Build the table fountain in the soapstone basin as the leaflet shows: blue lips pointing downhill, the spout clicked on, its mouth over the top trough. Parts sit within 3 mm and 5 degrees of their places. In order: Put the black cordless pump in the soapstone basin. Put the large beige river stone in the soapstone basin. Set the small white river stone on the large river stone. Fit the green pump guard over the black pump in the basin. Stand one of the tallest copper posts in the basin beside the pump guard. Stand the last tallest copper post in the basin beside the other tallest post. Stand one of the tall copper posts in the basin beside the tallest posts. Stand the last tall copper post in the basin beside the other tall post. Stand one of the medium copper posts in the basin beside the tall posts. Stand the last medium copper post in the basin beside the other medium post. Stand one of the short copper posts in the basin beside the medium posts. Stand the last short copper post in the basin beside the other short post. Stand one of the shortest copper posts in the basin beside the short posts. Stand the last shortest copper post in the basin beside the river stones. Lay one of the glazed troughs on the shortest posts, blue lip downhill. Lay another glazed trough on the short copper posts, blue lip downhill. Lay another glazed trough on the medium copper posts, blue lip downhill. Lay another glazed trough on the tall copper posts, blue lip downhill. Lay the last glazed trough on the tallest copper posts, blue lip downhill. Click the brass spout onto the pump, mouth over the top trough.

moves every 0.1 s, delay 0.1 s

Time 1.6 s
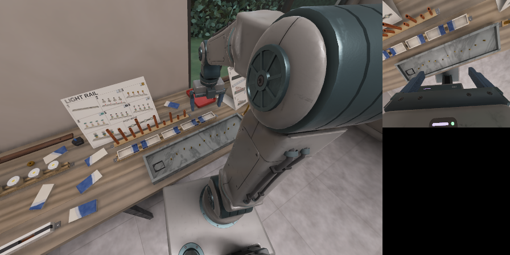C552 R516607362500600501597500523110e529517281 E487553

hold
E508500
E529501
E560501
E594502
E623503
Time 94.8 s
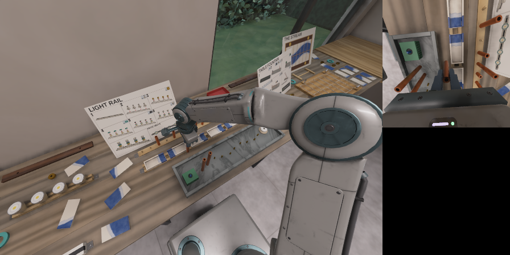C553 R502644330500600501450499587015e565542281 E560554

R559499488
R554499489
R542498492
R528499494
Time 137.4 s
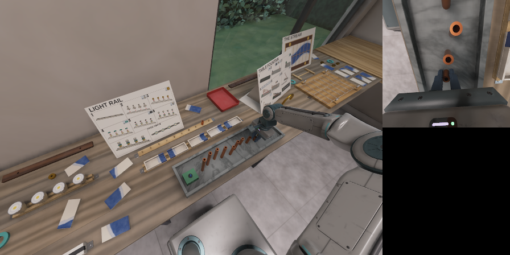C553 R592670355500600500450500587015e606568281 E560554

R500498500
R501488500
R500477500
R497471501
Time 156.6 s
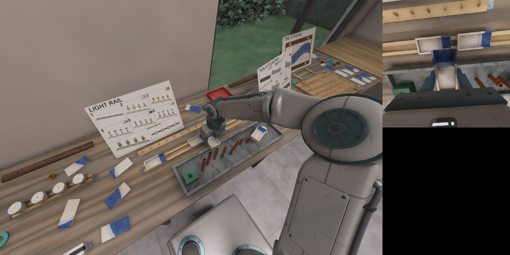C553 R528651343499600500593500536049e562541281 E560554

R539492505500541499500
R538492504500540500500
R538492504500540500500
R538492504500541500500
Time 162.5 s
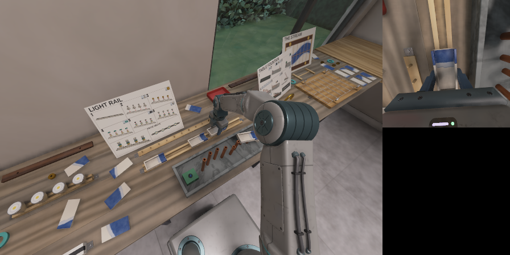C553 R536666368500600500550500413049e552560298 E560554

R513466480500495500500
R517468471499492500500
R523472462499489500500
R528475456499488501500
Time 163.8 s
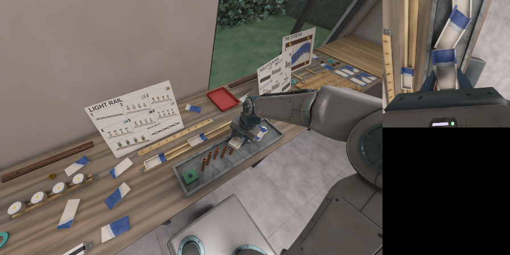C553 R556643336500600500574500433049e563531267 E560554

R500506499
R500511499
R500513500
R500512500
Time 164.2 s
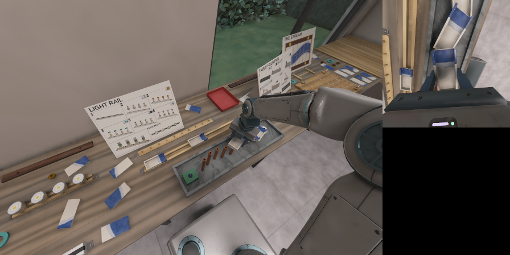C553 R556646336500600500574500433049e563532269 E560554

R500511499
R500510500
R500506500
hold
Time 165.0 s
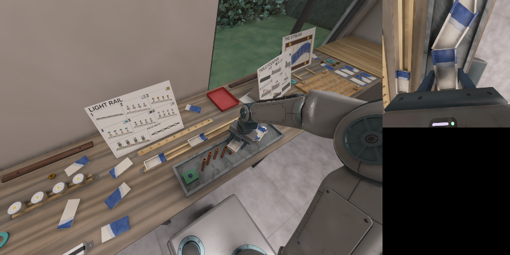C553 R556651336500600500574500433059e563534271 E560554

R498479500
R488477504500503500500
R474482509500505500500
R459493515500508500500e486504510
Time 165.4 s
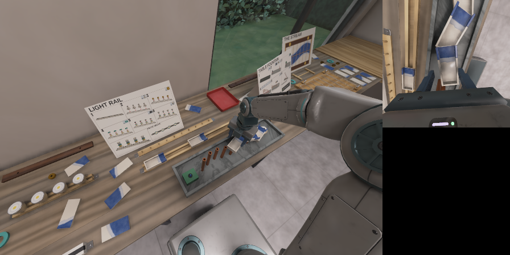C553 R553643337500600500572500431059e562532268 E560554

R448503518500510500503
R443509520500511500500
R442512521500510500500
R445515519500510500500
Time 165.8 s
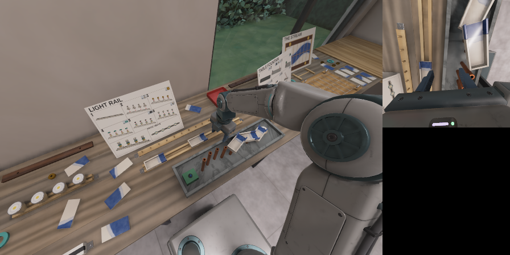C553 R528645346500600500561500420062e551537277 E560554

R449520517500509500500
R458528514501508500500
R469534511501506500500
R483532506
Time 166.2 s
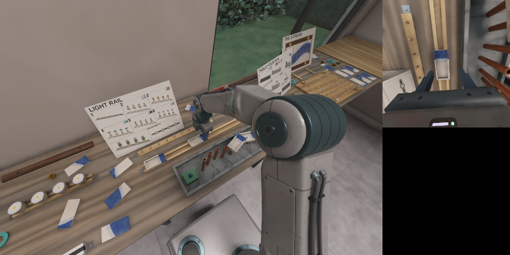C553 R511654351500600499551499414062e542544285 E560554

R493525502
R499513500
hold
R501500500
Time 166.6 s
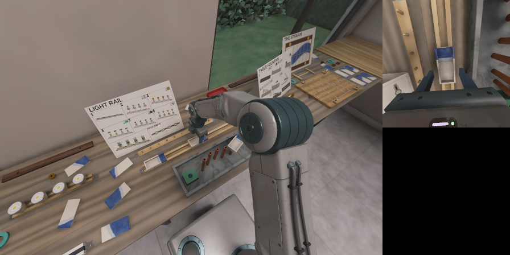C553 R508663352500600500550500414062e538551291 E560554

hold
R500502499
R500511499500501500500
R500520499
R500523499
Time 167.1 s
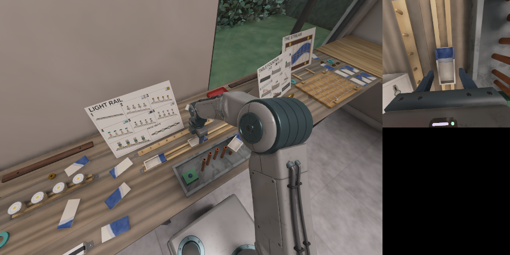C553 R508666352500600500550500413062e538553292 E560554

R500520499
R499512499
R499504500500500500480
R500500500
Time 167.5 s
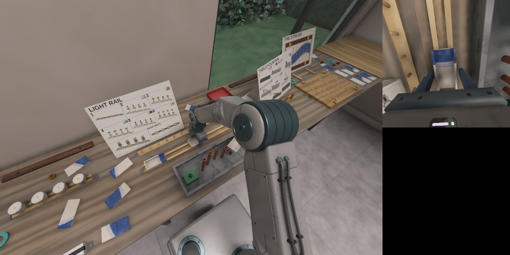C553 R508673352500600500549500413062e537556294 E560554

hold
hold
R500497500
R500488500501500500490
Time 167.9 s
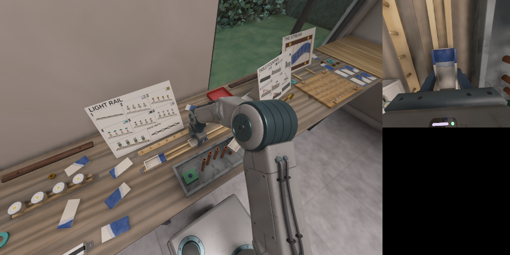C553 R508673352500600500549500413049e537556294 E560554

R500477499
R501469498
R503465498499501500500
R506463496499502500500
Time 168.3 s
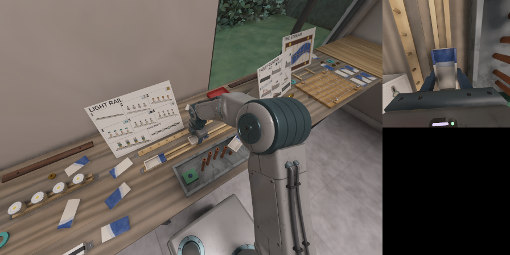C553 R508661351500600500549500413049e538549289 E560554

R509462492500503500500
R515461485500505500500
R522461479500507500500
R532466472500510500500
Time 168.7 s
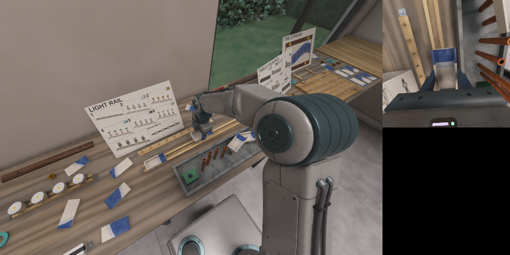C553 R513647347500600500544500410049e541541282 E560554

R538472464499513500500
R541477461499513500500
R539482463500512500500
R529494473500510500500
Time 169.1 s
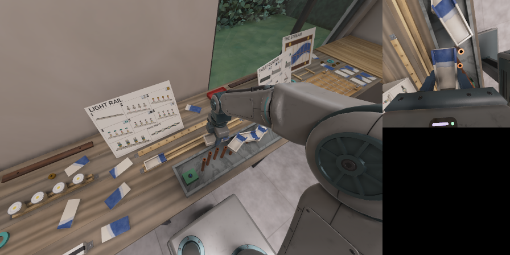C553 R531635331500600501526501403049e548527261 E560554

R518504483499506500500
R508506493
hold
hold
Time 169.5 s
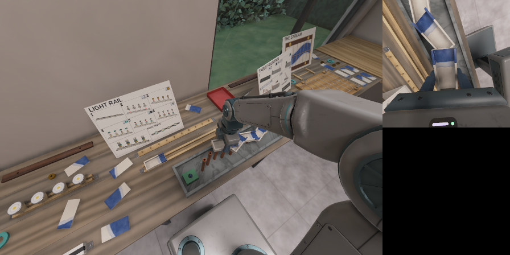C553 R536637326500600500521500402049e550525258 E560554

R500500500
R500500500500501500500
hold
R500502500
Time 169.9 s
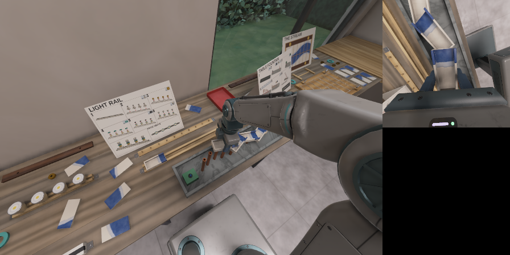C553 R536637326500600500520500402049e550525258 E560554

R501508500
R501513499
R500513499
R500512500
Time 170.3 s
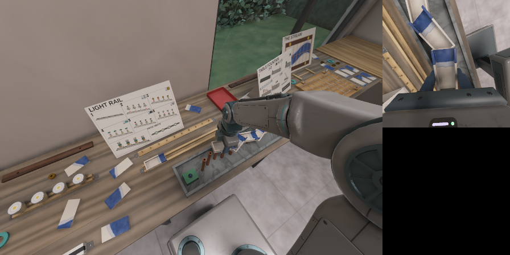C553 R536641326500600500520500402049e550527261 E560554

R500511500
R500508500
hold
hold
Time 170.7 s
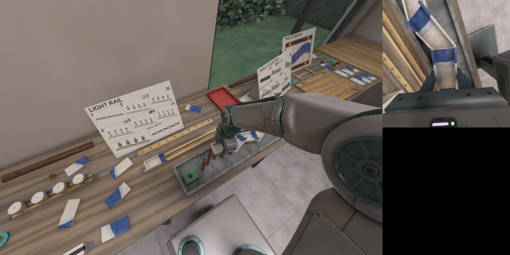C553 R536644326500600500520500402049e550528263 E560554

hold
R500501500500500500510
R500499500
R500489500
R499479500
R496472499
R489473499500499500500
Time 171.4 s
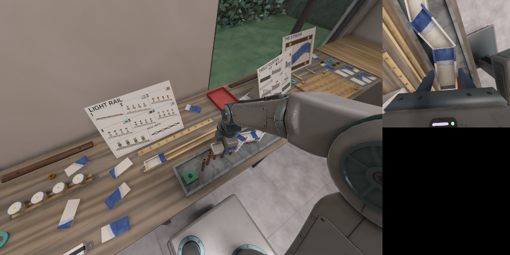C553 R536640326500600500520500402059e549526260 E560554

R475480499500497500500
R462491498500496500500
R452504497500495500500
R446514496500494500500
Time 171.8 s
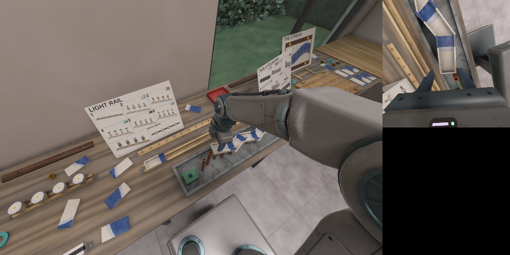C553 R526632326500600500524500403059e547525256 E560554

R444520496500494500500
R443522496500494500503e480514522
R443523496500494500500e478516523
R443522497500493500500
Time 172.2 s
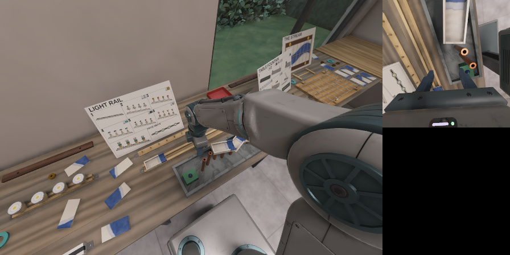C553 R500640324500600500533500406062e536530266 E560554

R442522496501493500500
R443523496501494500500
R443523496500494500500
R444523496500494501500
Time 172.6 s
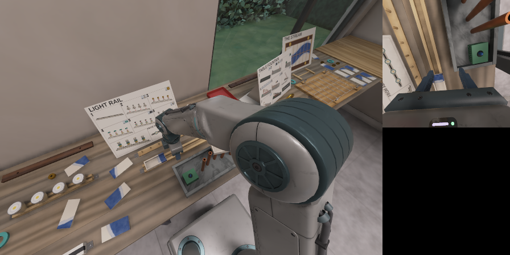C553 R476650322501600500542500409062e523539274 E560554

R447522496501494501500
R454521496501495500500
R468520498500496500500
R483518499
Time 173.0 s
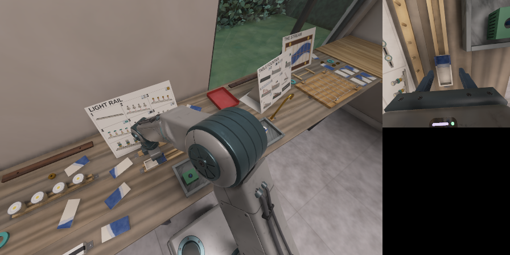C553 R455659320501600500549500413062e510550279 E560554

R494511500
hold
hold
hold
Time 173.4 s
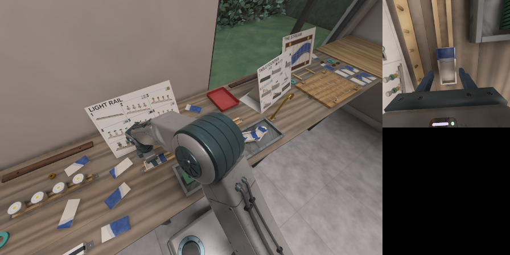C553 R452663320501600500550500413062e508552280 E560554

hold
hold
R500510498
R500520496
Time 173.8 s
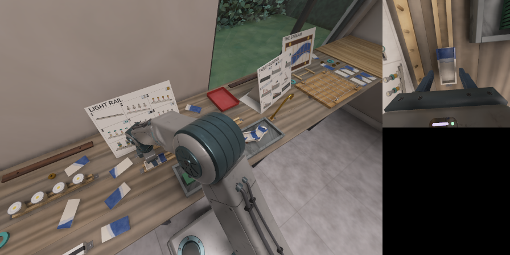C553 R452663320500600500550500413062e508552280 E560554

R501524496
R500520499501500501500
R501512500
R501504499500500500480
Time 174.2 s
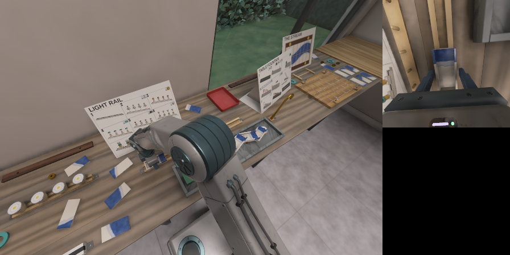C553 R452672319500600501550501413062e506555281 E560554

hold
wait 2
R500498500
R500489500500500500490
R501478500
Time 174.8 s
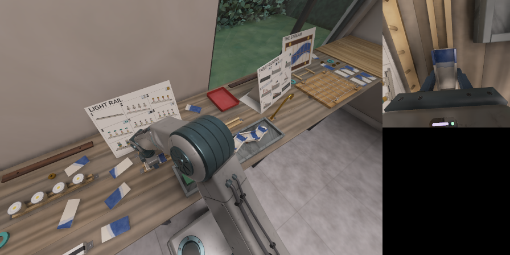C553 R452672319500600500550500413049e505556282 E560554

R504471500500499500500
R509469499
R516468498500498500500
R523468497500497500500
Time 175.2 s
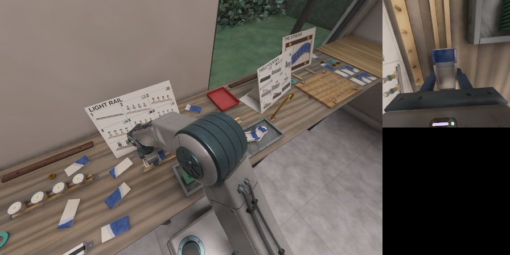C553 R454662319500600500550500414049e509549278 E560554

R532470497499496500500e530476490
R538472497499495500500e533476489
R545474496500494500500
R550476494500493500500
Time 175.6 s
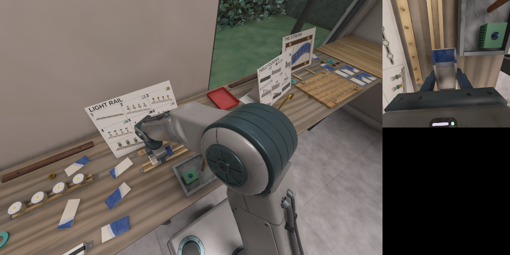C553 R466650318500600500555501417049e521539273 E560554

R555478494499492500500
R557480495499492500500
R558480495499492500500
R557480494500492499500
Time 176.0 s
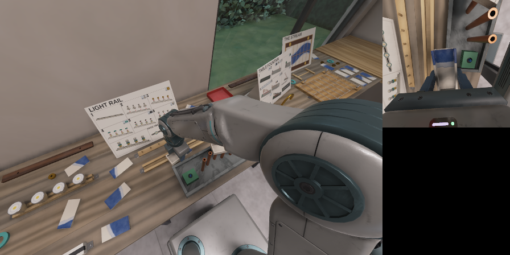C553 R491639316499600501565501424049e539527261 E560554

R554481495500493499500
R548483495499494500500
R537487496499495500500
R525491498500497500500
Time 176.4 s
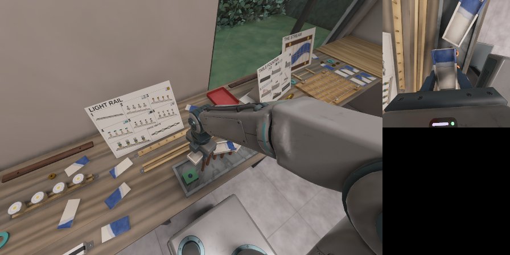C553 R511633314499600500572501431049e546523252 E560554

R512496499
R504498500
hold
hold
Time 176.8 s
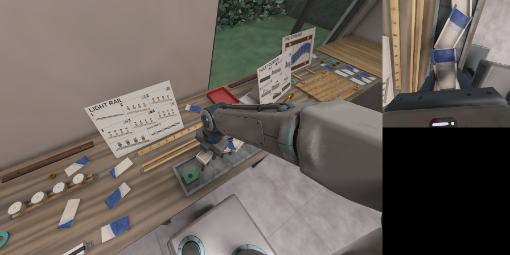C553 R518631313500600500574501433049e548521248 E560554

R500505499500499500500
R500511499
R500513500
R500512500
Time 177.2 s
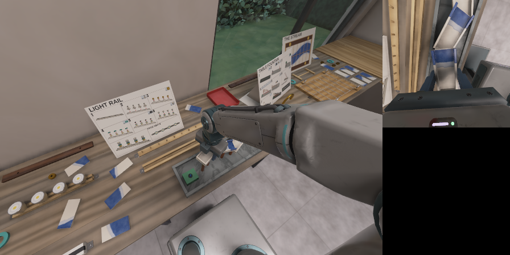C553 R518634313500600500575501433049e548522250 E560554

R500511499
R500510499
R500506500
hold
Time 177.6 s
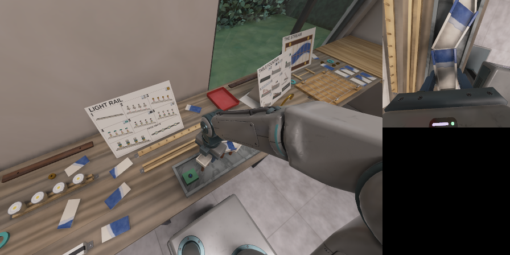C553 R518638313500600501574501433049e548523253 E560554

hold
R500501500500500500510
R500499500
R500490500
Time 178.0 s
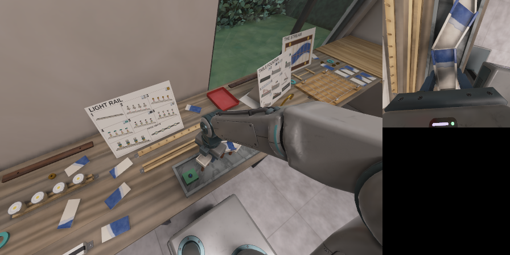C553 R518638313500600501574500433059e547523253 E560554

R501480501
R506475503
R514476507499501500490
R527482515499503500500
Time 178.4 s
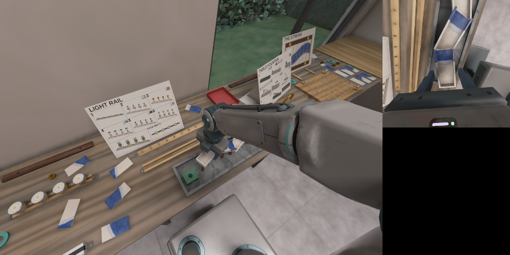C553 R519630314500600501574501433059e548522249 E560554

R538487522500504501488
R544491525500505501500
R544493524500504500496
R538496521500504500500
